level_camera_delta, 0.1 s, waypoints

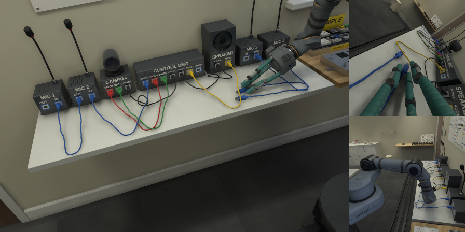R 223 605 898, -84 45 -29, -42 -89 -16, 28. Base. Camera 1389, -7 63 78, 99 11 0

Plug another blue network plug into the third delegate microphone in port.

R500501500501502500499 B500500500
